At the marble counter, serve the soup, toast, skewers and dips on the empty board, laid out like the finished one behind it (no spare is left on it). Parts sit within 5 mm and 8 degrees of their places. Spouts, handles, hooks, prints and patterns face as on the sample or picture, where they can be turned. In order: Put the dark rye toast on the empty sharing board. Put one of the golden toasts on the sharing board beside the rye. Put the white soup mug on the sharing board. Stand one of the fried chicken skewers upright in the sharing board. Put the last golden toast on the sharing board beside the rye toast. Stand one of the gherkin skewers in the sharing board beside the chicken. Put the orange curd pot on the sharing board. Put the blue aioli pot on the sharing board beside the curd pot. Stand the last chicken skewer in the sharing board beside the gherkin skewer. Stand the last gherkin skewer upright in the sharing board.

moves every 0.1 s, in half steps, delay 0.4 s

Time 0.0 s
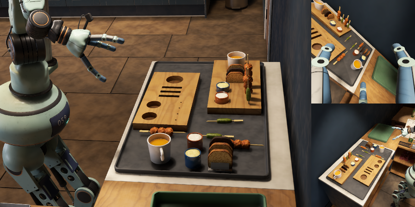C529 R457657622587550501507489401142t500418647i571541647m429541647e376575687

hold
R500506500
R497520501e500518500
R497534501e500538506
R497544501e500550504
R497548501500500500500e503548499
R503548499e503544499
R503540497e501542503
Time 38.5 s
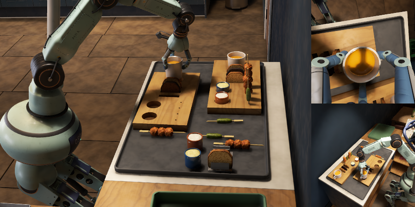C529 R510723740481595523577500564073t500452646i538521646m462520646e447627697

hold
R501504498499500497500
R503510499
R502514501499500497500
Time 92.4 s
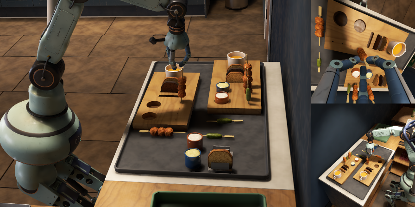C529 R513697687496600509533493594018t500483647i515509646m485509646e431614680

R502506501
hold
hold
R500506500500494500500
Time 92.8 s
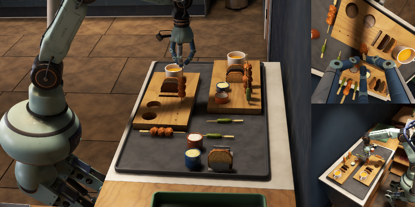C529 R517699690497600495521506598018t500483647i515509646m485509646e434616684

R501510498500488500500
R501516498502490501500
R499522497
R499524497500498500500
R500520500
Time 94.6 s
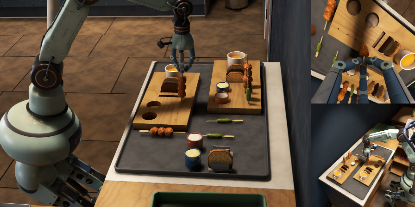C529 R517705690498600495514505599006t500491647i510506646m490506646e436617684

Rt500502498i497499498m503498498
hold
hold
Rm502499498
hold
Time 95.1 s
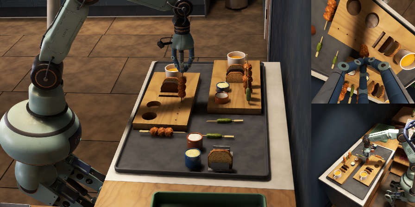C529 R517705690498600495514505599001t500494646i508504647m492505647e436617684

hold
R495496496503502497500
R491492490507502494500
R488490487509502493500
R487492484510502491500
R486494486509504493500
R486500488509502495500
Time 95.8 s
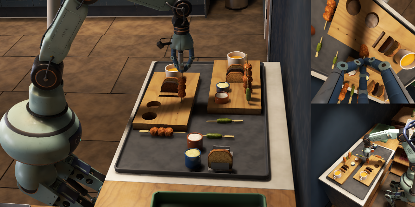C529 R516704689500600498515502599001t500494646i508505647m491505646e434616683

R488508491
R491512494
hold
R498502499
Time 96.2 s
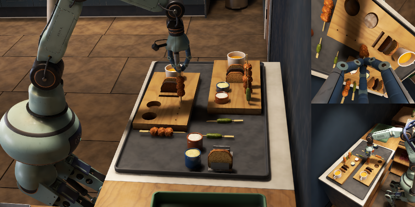C529 R513703686505600505517495598001t500494646i508505647m491505646e428613681

hold
hold
R501500498t500501500i497499498m503500499
hold
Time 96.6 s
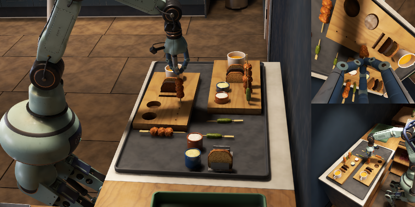C529 R512705685505600505516494598001t500494646i508505647m491505646e427612680

hold
R498500499
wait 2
Rm502500500
Rt500500499i499500500m501500500
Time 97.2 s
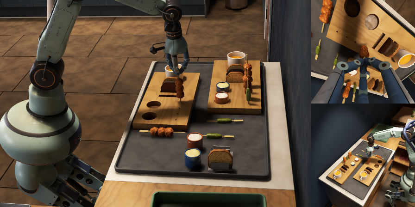C529 R512705685505600505516494598001t500494646i508505646m492505646e427612680

Rt500499500i501501500m499500500
Rt500496500i503502500m497502499
Rt500495501i505503500m495503500
Rt500491500i507504500m492504500
Rt500492500i505502500m496502501
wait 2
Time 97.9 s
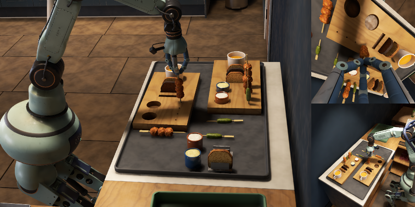C529 R512705685505600505516494598006t500491647i510506646m489507646e427612680

hold
hold
hold
hold
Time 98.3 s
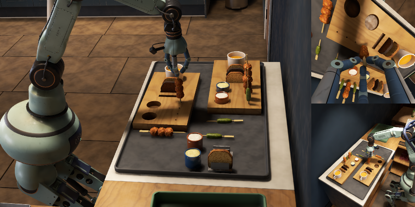C529 R512705685505600505516494598018t500483647i515508646m485509647e427612680

hold
hold
hold
hold
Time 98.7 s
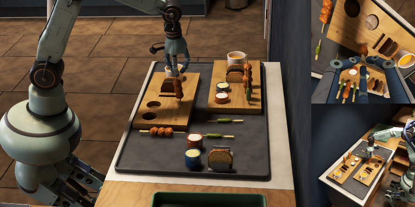C529 R512705685505600505516494598018t500483647i515508646m485509647e427612680

hold
R495500496499498497500
R488502493499496497500
R484500491499496497500
R486500492499496497500
R493500495499496497500
R498500499
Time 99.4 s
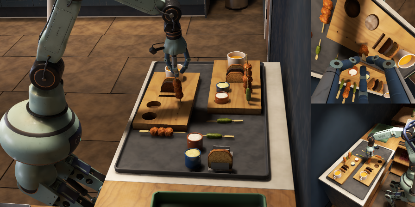C529 R511705684506600505515494599018t500483647i515508646m485509647e426612680

hold
hold
Rt500505500i496498500m505497500
hold
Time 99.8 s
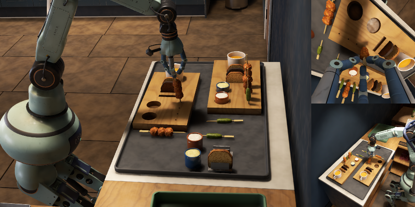C529 R509705683508600504512495599018t500483647i515508646m485509647e423610680

Rt500505500
Rt500505500i496498500m505497500
Rt500505500i496498500m505497500
Rt500505500i496498500m505497500
Rt500505500i496498500m505497499
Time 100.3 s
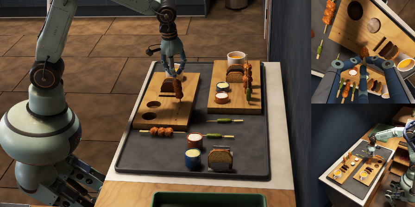C529 R509705683508600504512495599011t500487647i512507646m489507647e423610680

Rt500501499i498499499m503498498
Rt500502498i497499498m504498497
hold
hold
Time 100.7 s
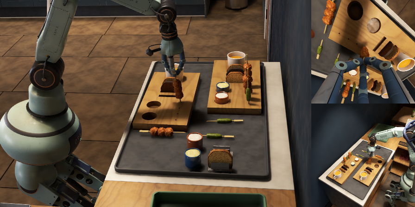C529 R509705683508600504512495599002t500492647i509505647m492504648e423610680

hold
R506496502498500506500
R512492507494502509500
R517492511494502510500
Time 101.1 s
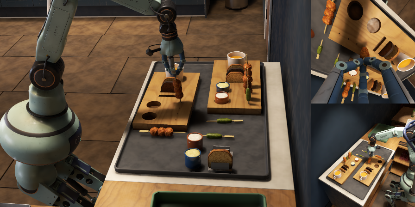C529 R509705683508600504512495599002t500492646i509505646m493504647e423610680

R518492509493502512500
R516494509493500512500
R514498508493500512500
R505506504
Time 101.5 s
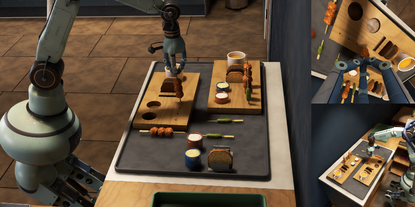C529 R512704684501600500514500599002t500492646i509505646m493504647e427612681

R496512499
R494508498500500500500
R496502499
hold
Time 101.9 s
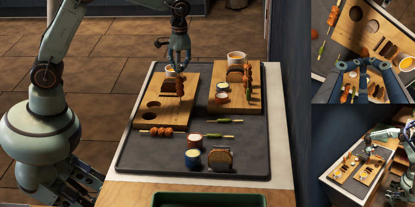C529 R514704686494600496514504599002t500492646i509505646m493504647e434616682

hold
R500500500
R500502500
hold
hold
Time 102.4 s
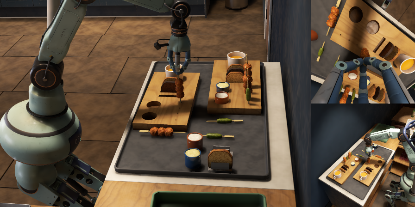C529 R513705685494600496514504599002t500492647i509505647m492504647e434616682

Rt500501500i498499499m502499499
Ri499500500m501500500
Rt500499500i501501500m499501500
Rt500497500i503502500m497502500
Rt500494500i505503500m496503500
Rt500492500i506504500m493504500
Ri504502500
Ri502501500m496502500
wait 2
R503474497t500495500i504503500m496502499
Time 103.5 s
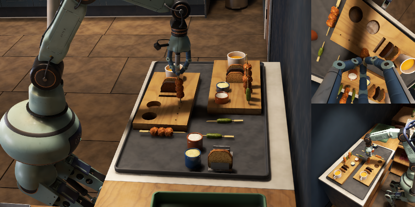C529 R513705685494600496514504599016t500484646i515508646m487508647e434616682

R505454487501504498500
R512464453503522493500m496502500
R519486419507542488500
R525502406510552487500
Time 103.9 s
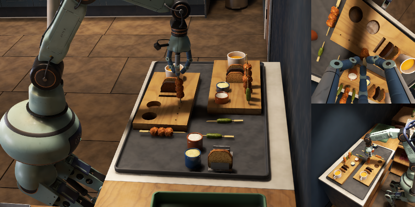C529 R513703685494600496514505599019t500483646i515509646m485509647e433616682

R523512406510556485500
R520518411510556485500
R519518415512556486500
R519518419512554486500
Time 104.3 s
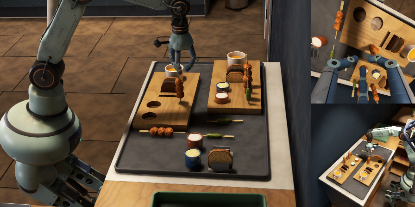C529 R518699668503600503544496590028t500478646i519511646m481511647e432615677

R519518421512556486500
R518518423512556486500
R517518425512554486500
R516518427512554486500
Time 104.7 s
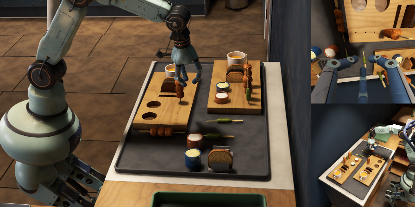C529 R522702651514599508573484567028t500478646i519511646m481511647e433616670

R517518425513554484500
R518518423513554484500
R517520421513554484500
R518520417513554484500
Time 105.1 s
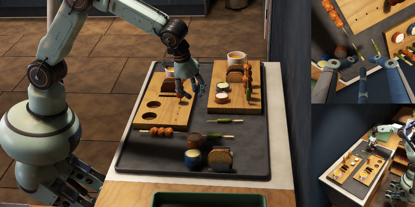C529 R526706635529595509591470529028t500478646i519511646m481511647e434618664

R521520416513554484500
R523524410512554481500
R522526408512552481500
R523528406511546483500
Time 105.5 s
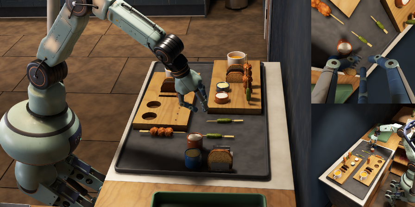C529 R531710617543590505590458487028t500478646i519511646m481511647e436621658

R522534412508540486500
R516538439506526491500
R508538469502514494500
R504524491
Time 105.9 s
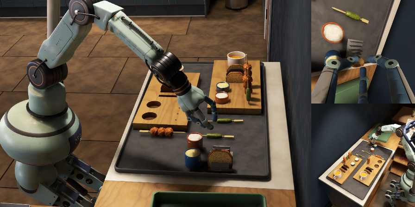C529 R536715596554584495571451450028t500478646i519511646m481511647e440628649

hold
R500500500500500500500
R500500500
R500504500
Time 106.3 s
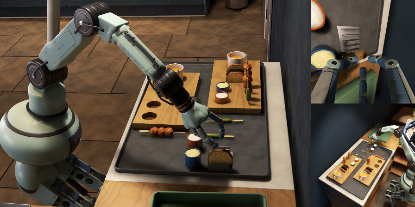C529 R539723587557581490561449439028t500478646i519511646m481511647e443633644

R501512503
R502522501499498502500
R502532501
R502536501
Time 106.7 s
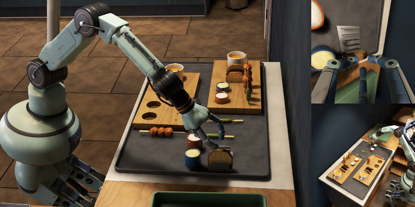C529 R539723587557581490561449439028t500478646i519511646m481511647e443634644

R499532502
R497528501
R500516500
hold
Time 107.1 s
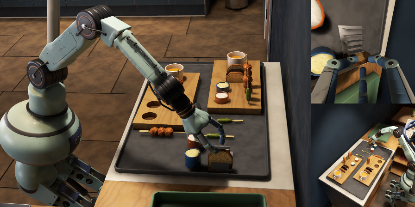C529 R539729587557582490562450440028t500478646i519511646m481511647e445636643

hold
hold
Rt500504500i496497500m505498500
hold
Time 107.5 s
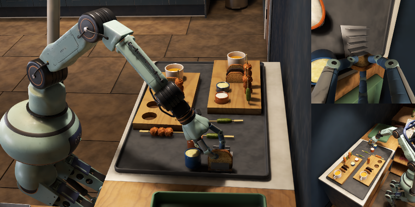C529 R539733587557582490562450440028t500478646i519511646m481511647e446638642

Rt500504500m505497500
Rt500504500i496498500m505497500
Rt500505500i495498500m500499500
Rt500499500i495498500
Ri495497500
Rt500502499i498499499m504498498
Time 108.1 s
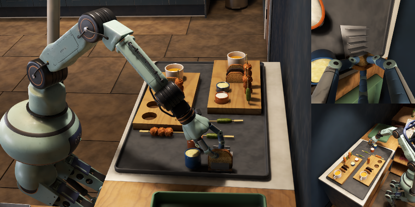C529 R539733587557582490562450440020t500482647i516509647m485509647e446638642

Rt500507498i494497496m509495496
Rt500509497i491496495m512493495
Rm511494495
Ri493498497
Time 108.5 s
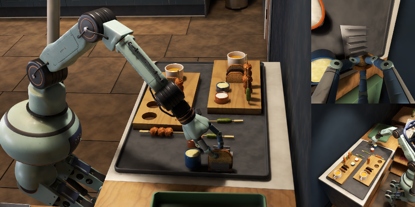C529 R539733587557582490562450440017t500483646i512506647m484509647e446638642

hold
Ri495500498
Ri495501498m510493495
hold
hold
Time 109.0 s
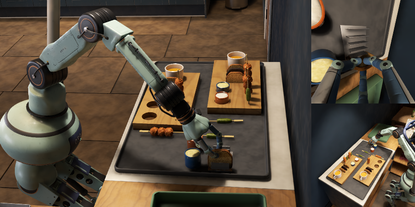C529 R539733587557582490562450440011t500487646i510503645m485509647e446638642

R500474500
R500444500
R499418504
R497404507
R496396509i494502498
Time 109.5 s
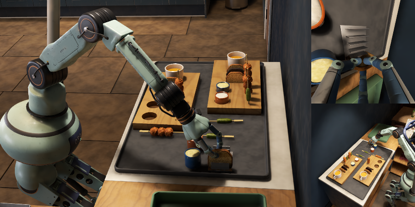C529 R539731587557582490562450440011t500487646i510504645m485509647e446637643

R496394511
R495394517500502500500
R493398523
R487406538i494498497m511494495
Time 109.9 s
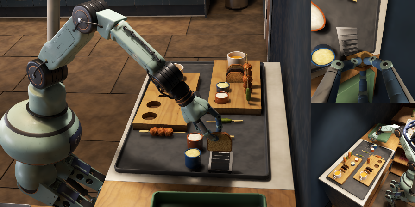C529 R538711589557582490562449440011t500487646i510504645m485509647e440629647

R483416553
R477434573
R472454586502500501500
R468470597
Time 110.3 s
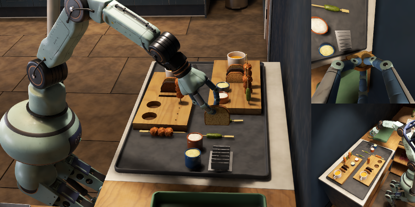C529 R536686596557582489561449440011t500487645i510504645m485509647e433621654

R465484598
R464494600502502501500i494501497m510493495
R466500601
R466502601
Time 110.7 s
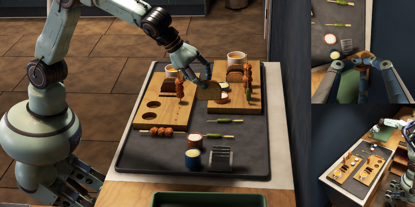C529 R530677612557581489561449439011t500488645i510503645m485509647e423612666

R467500599
R467500599
R466500601502500501500
R466500601
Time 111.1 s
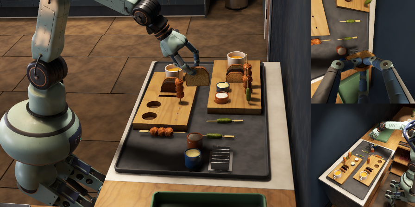C529 R521677637557581489560449438011t500488645i510503644m485509647e409606677

R466500601
R466502601503502499500
R466504601i494502498
R466508601
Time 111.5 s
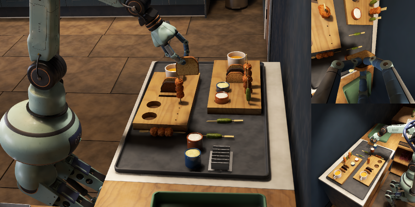C529 R515676657557581489560450438011t500488645i510503644m485509647e397603681

R468516597
R470532591
R471548583500500500500
R477570568
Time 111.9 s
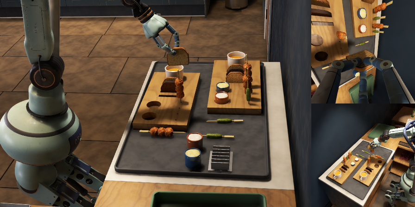C529 R507677679558581489559449437011t500488645i510503644m485509647e388602679

R484586552502502501500
R488598534
R491602522
R494602515
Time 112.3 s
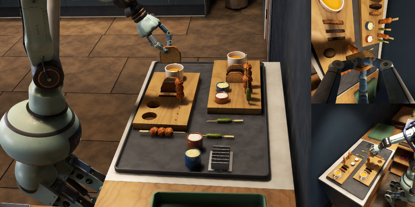C529 R501690699558581489559449437011t500488645i509503644m485509647e390603676

R496598511
R498582506
R497558501501500498500
R498530499
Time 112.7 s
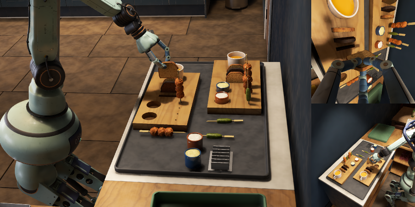C529 R499710704558581489558450436011t500488645i509503644m485509647e403604680

Rt500504498i494502499m511492494
R500500500
hold
hold
